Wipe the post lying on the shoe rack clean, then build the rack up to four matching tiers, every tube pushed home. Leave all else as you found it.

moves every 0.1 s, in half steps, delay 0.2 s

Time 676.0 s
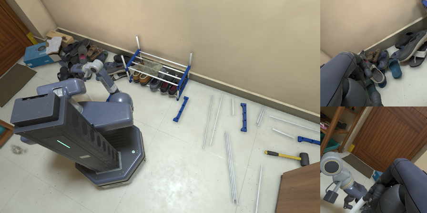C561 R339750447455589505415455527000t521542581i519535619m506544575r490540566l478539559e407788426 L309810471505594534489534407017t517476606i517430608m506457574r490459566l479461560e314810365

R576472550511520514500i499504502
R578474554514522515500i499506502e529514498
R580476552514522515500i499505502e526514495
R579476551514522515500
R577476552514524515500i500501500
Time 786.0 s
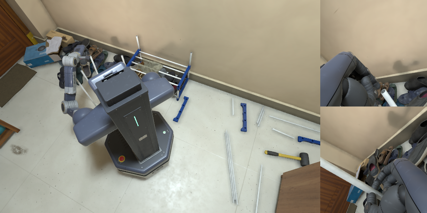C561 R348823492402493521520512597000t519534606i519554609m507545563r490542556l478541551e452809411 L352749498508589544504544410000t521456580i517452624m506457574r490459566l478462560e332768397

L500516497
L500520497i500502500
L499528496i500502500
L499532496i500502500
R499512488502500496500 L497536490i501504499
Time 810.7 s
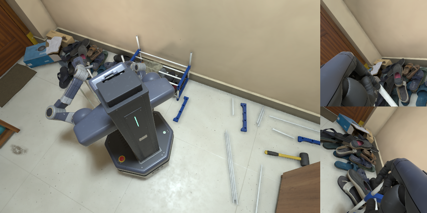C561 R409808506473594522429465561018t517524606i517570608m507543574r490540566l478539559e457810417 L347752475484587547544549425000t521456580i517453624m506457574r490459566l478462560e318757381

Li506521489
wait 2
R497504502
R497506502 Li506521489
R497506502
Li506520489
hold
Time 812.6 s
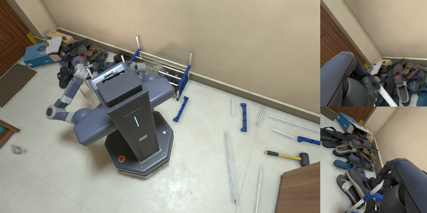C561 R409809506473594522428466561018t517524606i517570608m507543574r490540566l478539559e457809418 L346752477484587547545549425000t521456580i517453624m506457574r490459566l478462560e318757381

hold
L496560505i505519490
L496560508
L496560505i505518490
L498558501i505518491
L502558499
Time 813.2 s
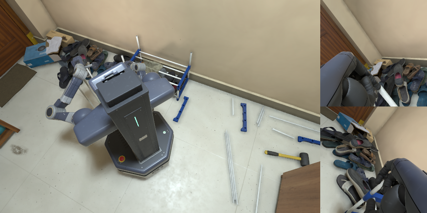C561 R409809506473594522428466561018t517524606i517570608m507543574r490540566l478539559e457809418 L345752477484587547545549425000t521456580i517454624m506457574r490459566l478462560e318757381

hold
L503558500
L503558500
hold
L502558503
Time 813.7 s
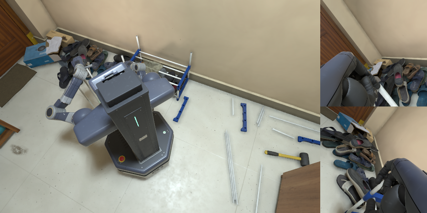C561 R409809506473594522428466561018t517524606i517570608m507543574r490540566l478539559e457810418 L346752477484587547545549425000t521456580i517451625m506457574r490459566l478462560e318757381

hold
Li505521490
hold
L504558499i506522489e501510494
L508560497e502514493
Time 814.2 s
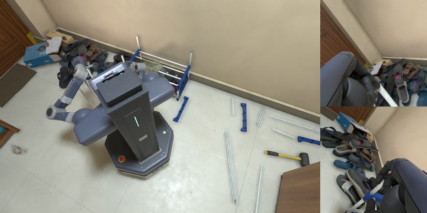C561 R409809506473594522428466561018t517524606i517570608m507543574r490540566l478539559e457809418 L346752476484587547545549425000t521456580i517450625m506457574r490459566l478462560e318757381

L506560501
L502560506i506524488
L502560509
L500560510
L499560508i507525487
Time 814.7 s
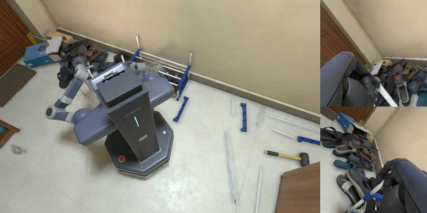C561 R409809506473594522428466561018t517524606i517570608m507543574r490540566l478539559e457809417 L347752476484586548544550425000t521456580i517449625m506457574r490459566l478462560e318757381

L499560508
Li507525487
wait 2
L499560506i506524487
L496560508
L496560508
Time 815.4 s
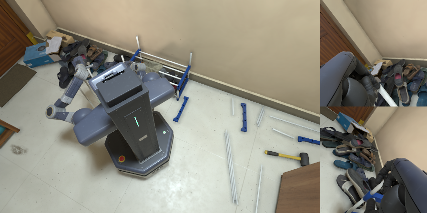C561 R409809506473594522428466561018t517524606i517570608m507543574r490540566l478539559e457809417 L347752477484586548544550425000t521456580i517452625m506457574r490459566l478462560e318756382

L496560505i506522488
L497562502i506520489
L496562501i505519490
L496562501i505518490
L497562500
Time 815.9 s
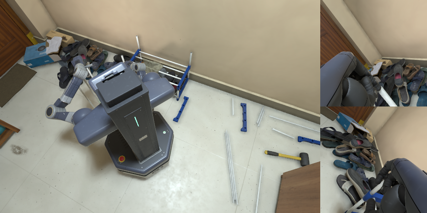C561 R409809506473594522428466561018t517524606i517570608m507543574r490540566l478539559e457809417 L346751477484587547545549425000t521456580i518456623m506457574r490459566l478462560e318756381

Li505519490
hold
Li505519490
hold
hold
L497558502
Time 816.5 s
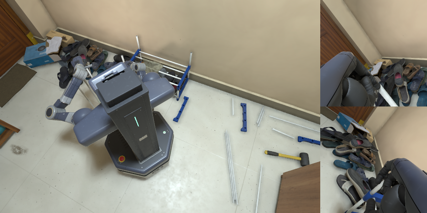C561 R409809506473594522428466561018t517524606i517570608m507543574r490540566l478539559e457809418 L345752477484587547545549425000t521456580i517453624m506457574r490459566l478462560e318757381

L496552501
R500502500 L498548497i505517490
L500548497
L502548499i504515491
L504552499i504513493
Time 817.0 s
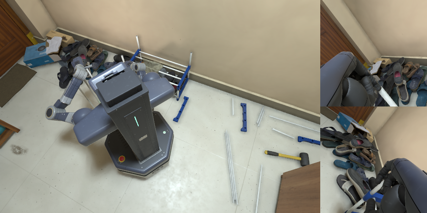C561 R409809506473594522428466561018t517524606i517570608m507543574r490540566l478539559e457809418 L345753476485587546545548425000t521456580i518457623m506457574r490459566l478462560e318757380

L504558499i503511494
L503562500i503511494
Li503513494
L500560503i503515493
hold
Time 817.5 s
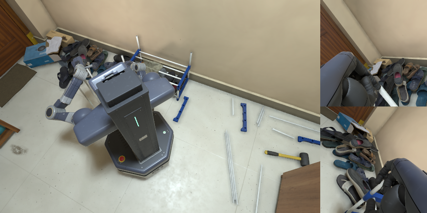C561 R409809506473594522428466561018t517524606i517570608m507543574r490540566l478539559e457809417 L346752476484587547545549425000t521456580i517452624m506457574r490459566l478462560e318757381

Li504520492
hold
L500556503
L503556500i505520491
L508558497i504519491
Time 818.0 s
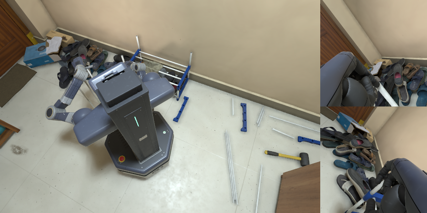C561 R409809506473594522428466561018t517524606i517570608m507543574r490540566l478539559e457809417 L346752476484586548544549425000t521456580i517450625m506457574r490459566l478462560e318757380

L507558502
L503556508
L500556510
L500556510i505524489
L498556511i506525489
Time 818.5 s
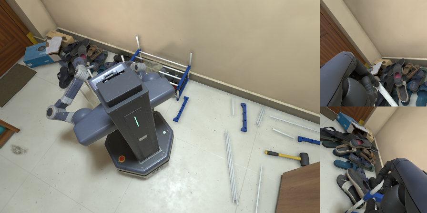C561 R409809506473594522428466561018t517524606i517570608m507543574r490540566l478539559e457809417 L348752476484586548544549425000t521456580i516447626m506457574r490459566l478462560e318757381

L497556512
Li506525488
Li506526487
hold
hold
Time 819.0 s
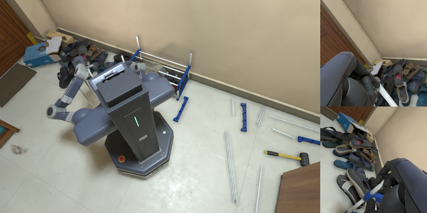C561 R409809506473594522428466561018t517524606i517570608m507543574r490540566l478539559e457809417 L347752477484586548545550425000t521456580i517450625m506457574r490459566l478462560e319757382

hold
L498560507i506523488
L496560511e502512496
L494560509
L494560505
L492562503
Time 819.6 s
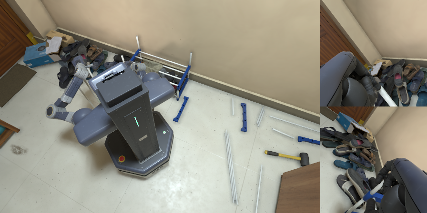C561 R409809506473594522428466561018t517524606i517570608m507543574r490540566l478539559e457809417 L347751478484587547545549425000t521456580i518455623m506457574r490459566l478462560e318756382

L493562500
L494562499i505519489
L494562499
hold
Li504514492
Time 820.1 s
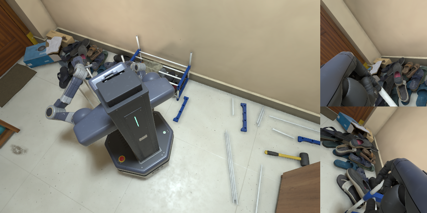C561 R409809506473594522428466561018t517524606i517570608m507543574r490540566l478539559e457809417 L345753478484587546545548425000t521456580i518459622m506457574r490459566l478462560e318757381

Li503511493
Li503510494
hold
Li503512494
Li503512494
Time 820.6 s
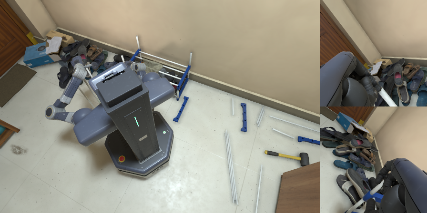C561 R409809506473594522428465561018t517524606i517570608m507543574r490540566l478539559e457809417 L345751477485587547545549425000t521456580i518457623m506457574r490459566l478462560e318756381

Li502511495
L498562501i503513494
L500564500
L500566500i502513495
L500568503
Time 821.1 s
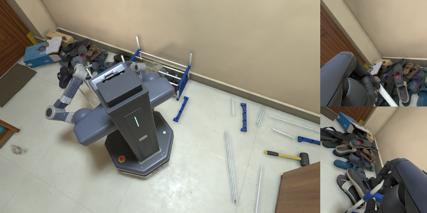C561 R409809506473594522428466561018t517524606i517570608m507543574r490540566l478539559e457809417 L345752477484587548544549425000t521456580i517453624m506457574r490459566l478462560e318757380

L500570503
L500570503
Li495517492
hold
Li496520491
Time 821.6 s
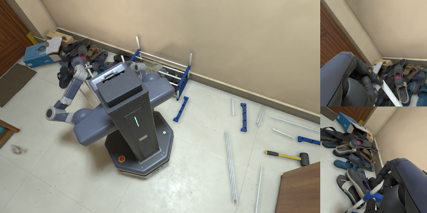C561 R409809506473594522428465561018t517524606i517570608m507543574r490540566l478539559e457809417 L345752476485586549545550426000t521456580i526448626m506457574r490459566l478462560e318758379

hold
hold
Li506528490
Li507530489
L498562504i508531488
L499558506i508532487
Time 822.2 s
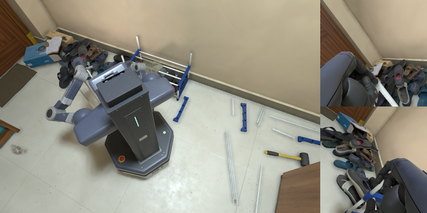C561 R409809506473594522428465561018t517524606i517570608m507543574r490540566l478539559e457809417 L346753476483586549544551426000t521456580i515439628m506457574r490459566l478462560e318758379

L498550507i509531487
L496538505i509530487
L498528504i509528486
L498514504i510526486e500486510
L500500503i510521487e497478510
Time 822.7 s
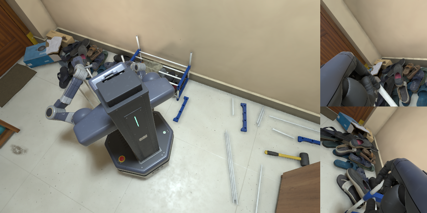C561 R409809506473594522428466561018t517524606i517570608m507543574r490540566l478539559e457809417 L346751476484587547545549425000t521456580i518455624m506457574r490459566l478462560e318757381

L498482501i509515490
L502466499i504508495
L503466498i500498501
L502478499i499494503
L502490499i499493504
